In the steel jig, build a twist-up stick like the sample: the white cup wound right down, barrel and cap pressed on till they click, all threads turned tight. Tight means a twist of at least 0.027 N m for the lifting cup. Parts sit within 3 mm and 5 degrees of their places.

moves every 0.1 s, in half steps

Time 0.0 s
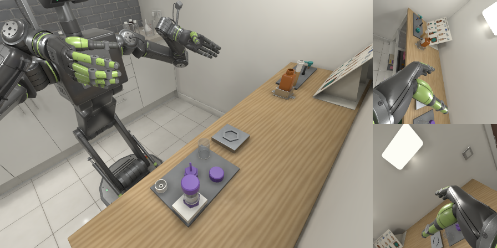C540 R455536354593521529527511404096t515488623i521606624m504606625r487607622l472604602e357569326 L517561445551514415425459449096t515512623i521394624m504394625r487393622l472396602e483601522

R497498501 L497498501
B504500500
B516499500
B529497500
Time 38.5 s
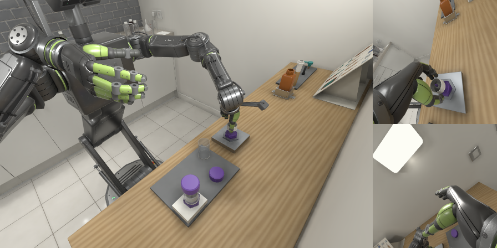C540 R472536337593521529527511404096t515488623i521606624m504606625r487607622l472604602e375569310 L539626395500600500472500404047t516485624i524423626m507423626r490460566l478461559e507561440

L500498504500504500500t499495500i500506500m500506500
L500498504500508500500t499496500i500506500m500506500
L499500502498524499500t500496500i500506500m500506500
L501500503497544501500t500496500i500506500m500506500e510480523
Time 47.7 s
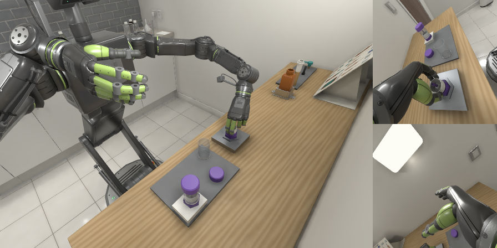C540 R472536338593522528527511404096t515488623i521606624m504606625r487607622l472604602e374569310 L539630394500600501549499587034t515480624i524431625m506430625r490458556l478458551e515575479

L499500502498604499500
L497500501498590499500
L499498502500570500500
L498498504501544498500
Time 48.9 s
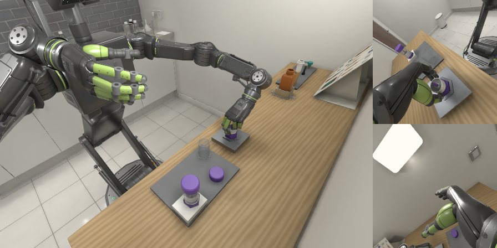C540 R472536337593522529527511404096t515488623i521606624m504606625r487607622l472604602e374569310 L539630394501600501578499563043t515484624i524426626m507426625r490458556l478459551e514576462

L500498504500412500500t500504500i500493500m500493500
L498496504498400499500r500501507l501502506
L497496501498406499500l501500503e499478583
L497498501500416500500r500500504l500500503
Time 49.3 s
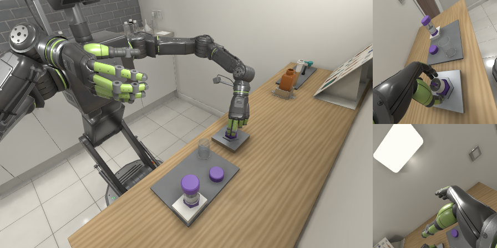C540 R472535338593521529527511404096t515488623i521606624m504606625r487607622l472604602e374569310 L539630395500600501519499598052t515487624i524420626m507420625r490460563l478460556e515574483

L498498499501424498500t500499500r500500502l500500502
L497498501500428500500r500500502e499472524
L497496501498432499500l501500501
L497498501500434500500l501500501e502474501
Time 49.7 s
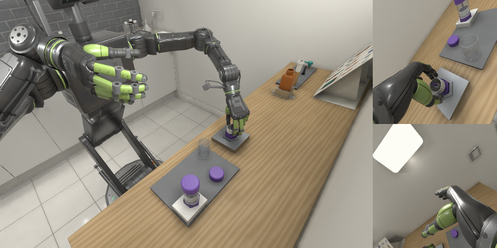C540 R472536338593522529527511404096t515488623i521606624m504606625r487607622l472604602e374569310 L539630395500600501467499594051t515486624i524420626m507420625r490460566l478460558e514568490

L497498501500432500500
L498496499501430498500
L500496500501426498500l500501501
L500498500500414500500e506498454
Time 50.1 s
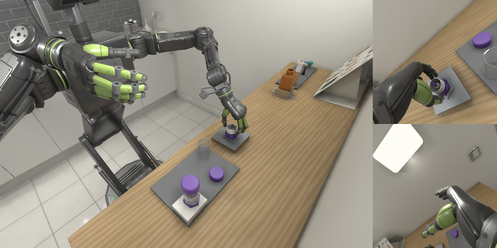C540 R472536338593522529527511404096t515488623i521606624m504606625r487607622l472604602e374569310 L539630395499600501423499563051t515486624i524420626m507420625r490460566l479461559e515566487

L500496500500400500500
L500496500501394498500
L497498501501392498500e500506402
L496498503501390498500
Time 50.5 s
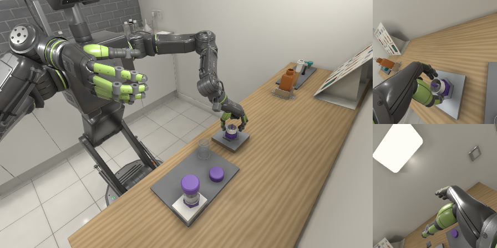C540 R472536338593522529527511404096t515488623i521606624m504606625r487607622l472604602e374569310 L539630395500600499401500489051t515486624i524420626m507420625r490460566l479461560e515566471

L496496503503392499500
L496498503502392501500e481522404
L496500503502394501500e476506408
L495500502502410501500e476482422
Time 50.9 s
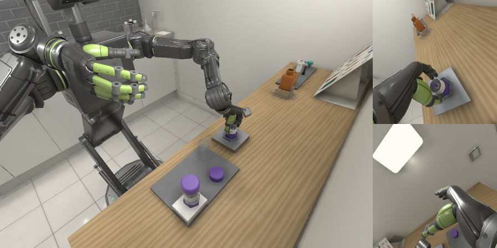C540 R472536337593522529527511404096t515488623i521606624m504606625r487607622l472604602e374569310 L539630395500600500439499421051t515486624i524420626m507420625r490460566l479461560e512569451

L496496503503434499500e478476439
L498494504501462498500
hold
L498502504499498502500
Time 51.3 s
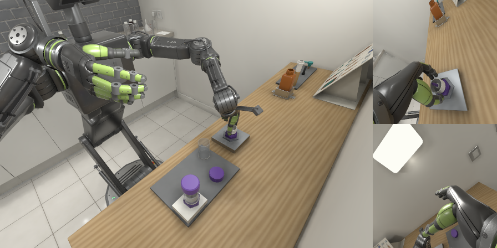C540 R472536337593521529527511404096t515488623i521606624m504606625r487607622l472604602e374569310 L539630395500600500459500409051t515486624i524420626m507420625r490460566l479461560e509566443

hold
Lt500495500i500505500m500505500
L499498502500502500500
Lt500495500i500506500m500505500
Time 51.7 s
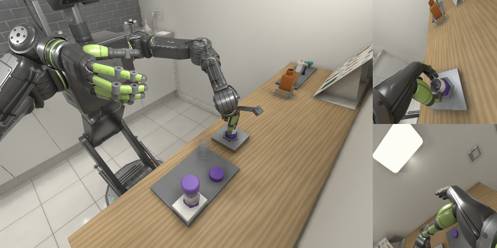C540 R472536337593521529527511404096t515488623i521606624m504606625r487607622l472604602e374569310 L539630395500600500459500409042t515482624i524425626m507424625r490460566l479461560e509566443

L500498504500504500500t500496500i500506500m500505500
L500498504500508500500t500496500i500506500m500505500
Re502500501 L500498504500522500500t500499500i500507500m500505500e503488511
L501500503498542499500t500501500i500502500m500505500
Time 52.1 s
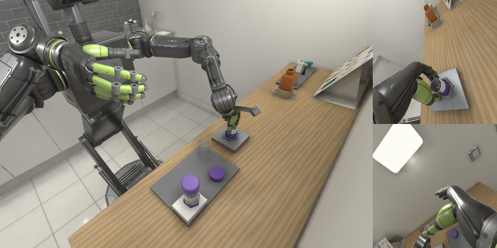C540 R472536337593521529527511404096t515488623i521606624m504606625r487607622l472604602e374569310 L539630395500600500448500415036t515481625i524430626m507430626r490460566l479461560e510565445

L502500501498568499500t500497499i499503499m500501499
L502500501499588502500t501491499i499504499m500501499r500500499l500499499
L500500500499596502500t501486498i499506499m500503499r500500497l501500497e517478566
L500502500499598502500t501486498i499507499m500505499l501499497
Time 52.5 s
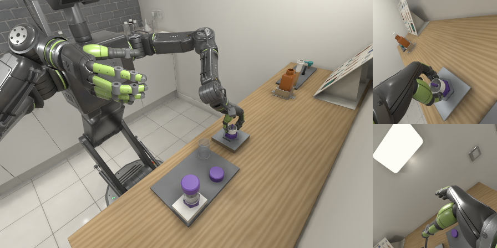C540 R472536338593521529527511404096t515488623i521606624m504606625r487607622l472604602e374569310 L539630395500600500406500465035t515480624i524430626m507430625r490460564l479461558e513560457

L499502502499598502500i499508498r500500497e512484581
L499502502499598502500r500500497l501500498
L500502500497598501500l500500498
L500502500497598501500r500500497l500500498e499498574
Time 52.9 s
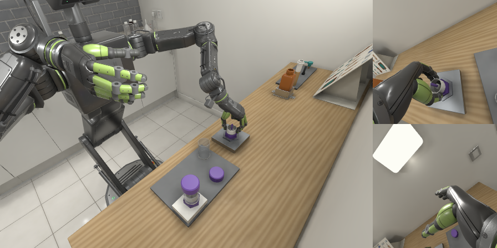C540 R472536338593521529527511404096t515488623i521606624m504606625r487607622l472604602e374569310 L539631394500600500408499538034t515480625i524431626m507431625r490460561l479460555e515559476

L497502501499592502500
L497502501499584502500i500507499r500499497l500499498e495492543
L499502502499574502500
L499502502499564502500
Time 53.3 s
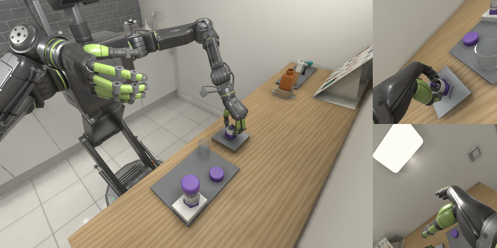C540 R472536338593522529527511404096t515488623i521606624m504606625r487607622l472604602e375569310 L539631394500600501447499585034t515480625i525431626m507430625r490459558l478459553e514557485

L497502501499560502500r500499498l500499498
L497500501498558499500
L498500499500558500500e503542499
L498502499500562500500t502488498i498507498r499499499
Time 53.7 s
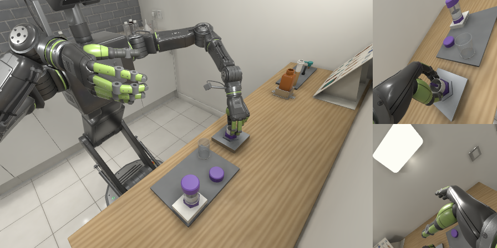C540 R472536338593522529527511404096t515488623i521606624m504606625r487607622l472604602e375570310 L539631394500600501488499599034t515480625i525431626m507431625r490458556l478458551e514562487

Re502502501 L497500501499560502500e502558488
L497500501499554502500
L497500501499546502500
L497500501500538500500
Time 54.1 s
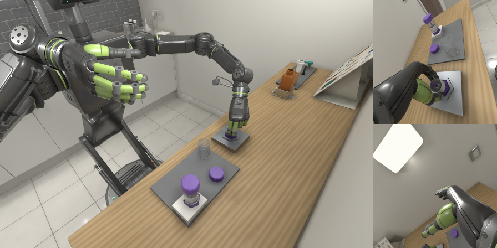C540 R473536338593522529527511404096t515488623i521606624m504606625r487607622l472604602e375570310 L539632394500600500526500597034t516480625i524430626m507431625r489458556l478458551e515571483

L496500503500532500500
L496498503500532500500
L497500501500532500500t499487498m500503499r500499500
L497500501500532500500
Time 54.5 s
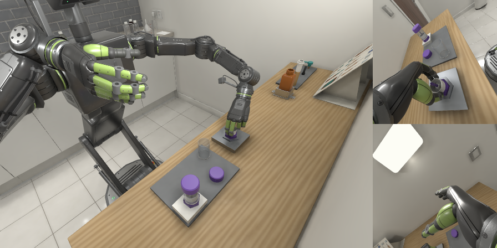C540 R472536338593522529527511404096t515488623i521606624m504606625r487607622l472604602e375570310 L539632394500600500548500588034t517480625i523430626m506431625r490457556l478458551e515573478

L496498503500526500500
L497498501500490500500t497488497
hold
hold
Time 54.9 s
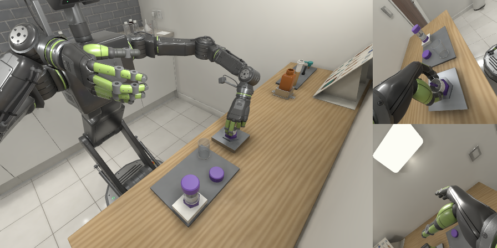C540 R472536338593521529527511404096t515488623i521606624m504606625r487607622l472604602e375570310 L539632394499600500547500588034t516480624i524431626m506430625r490457556l478458551e515574477

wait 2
Lt499493499i500504499m500502499
Lt500499500i500501500m500501500
Lt500502500i500498500m500498500
Lt500504500i500496500m500496500
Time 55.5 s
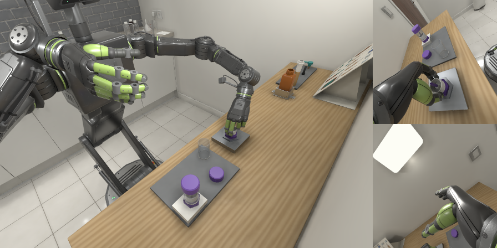C540 R472536338593522529527511404096t515488623i521606624m504606625r487607622l472604602e375570310 L539632394499600500547500588037t517481624i524430626m506430625r490457556l478458551e515574477

Lt499508500i500489500m500489500r500501502l500501501
Lt499519500i500479500m500480500r500503503l500501504
Lt499514500i500483500r501503504l500501503
Lr500501506l501501505
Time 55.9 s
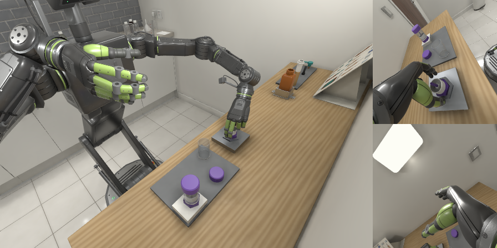C540 R472536338593522529527511404096t515488623i521606624m504606625r487607622l472604602e375570310 L539632394500600500547500588071t515497625i524410626m506411625r490460559l478460554e515574477

Lr500500505l501500503
Lr500501503l500500503
L499488502r500500502l500500502
L499466502r500500502
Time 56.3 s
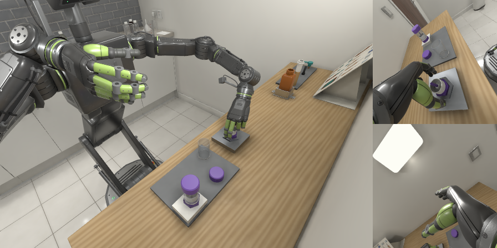C540 R472536338593522529527511404096t515488623i521606624m504606625r487607622l472604602e375570310 L539631394499600500547500588075t515499624i524408626m506409625r490460564l478460558e515574477

L496456500502492501500
L488462496503478506500
L481474492503464511500l501501501e501480514
L475482491504452514500
